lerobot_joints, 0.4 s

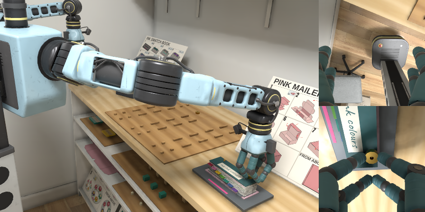R joints 59 97 -75 75 93 -76 2, 326 -665 66, -3 -7 -100, 92 -39 0, 14, tips 18 -15 131, 19 15 131, -19 7 127, -19 -6 127. L joints 109 59 -91 115 -75 99 -33, 416 222 237, 0 0 -100, 0 -100 0, 112, tips 19 66 131, 19 -66 131, -19 -66 131, -19 66 131. Torso joints 662. Base. Camera -401 -877 538, 74 56 -36, 62 -79 4
{"right_j1.pos": 59.5, "right_j2.pos": 96.8, "right_j3.pos": -75.5, "right_j4.pos": 75.1, "right_j5.pos": 92.9, "right_j6.pos": -75.9, "right_j7.pos": 2.0, "right_grip.pos": 13, "right_thumb_x.pos": 18.4, "right_thumb_y.pos": -15.3, "right_thumb_z.pos": 130.6, "right_index_x.pos": 18.6, "right_index_y.pos": 15.2, "right_index_z.pos": 130.7, "right_middle_x.pos": -18.6, "right_middle_y.pos": 7.1, "right_middle_z.pos": 127.5, "right_ring_x.pos": -18.6, "right_ring_y.pos": -5.7, "right_ring_z.pos": 127.1, "left_j1.pos": 108.5, "left_j2.pos": 59.3, "left_j3.pos": -91.2, "left_j4.pos": 114.7, "left_j5.pos": -75.1, "left_j6.pos": 99.4, "left_j7.pos": -33.4, "left_grip.pos": 100, "left_thumb_x.pos": 18.6, "left_thumb_y.pos": 66.1, "left_thumb_z.pos": 131.0, "left_index_x.pos": 18.6, "left_index_y.pos": -66.1, "left_index_z.pos": 131.0, "left_middle_x.pos": -18.6, "left_middle_y.pos": -66.1, "left_middle_z.pos": 131.0, "left_ring_x.pos": -18.6, "left_ring_y.pos": 66.1, "left_ring_z.pos": 131.0, "t1.pos": 661.5, "forward.pos": 0.0, "left.pos": 0.0, "turn_left.pos": 0.0}

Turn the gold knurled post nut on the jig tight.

{"right_j1.pos": 58.7, "right_j2.pos": 97.1, "right_j3.pos": -75.0, "right_j4.pos": 75.7, "right_j5.pos": 93.1, "right_j6.pos": -77.1, "right_j7.pos": 23.3, "right_grip.pos": 1, "right_thumb_x.pos": 18.6, "right_thumb_y.pos": -5.8, "right_thumb_z.pos": 127.6, "right_index_x.pos": 18.6, "right_index_y.pos": 0.9, "right_index_z.pos": 125.6, "right_middle_x.pos": -18.6, "right_middle_y.pos": 2.6, "right_middle_z.pos": 125.7, "right_ring_x.pos": -18.6, "right_ring_y.pos": -1.4, "right_ring_z.pos": 125.3, "left_j1.pos": 108.5, "left_j2.pos": 59.3, "left_j3.pos": -91.2, "left_j4.pos": 114.7, "left_j5.pos": -75.1, "left_j6.pos": 99.4, "left_j7.pos": -33.4, "left_grip.pos": 100, "left_thumb_x.pos": 18.6, "left_thumb_y.pos": 66.1, "left_thumb_z.pos": 131.0, "left_index_x.pos": 18.6, "left_index_y.pos": -66.1, "left_index_z.pos": 131.0, "left_middle_x.pos": -18.6, "left_middle_y.pos": -66.1, "left_middle_z.pos": 131.0, "left_ring_x.pos": -18.6, "left_ring_y.pos": 66.1, "left_ring_z.pos": 131.0, "t1.pos": 661.5, "forward.pos": -0.1, "left.pos": -0.1, "turn_left.pos": 0.0}
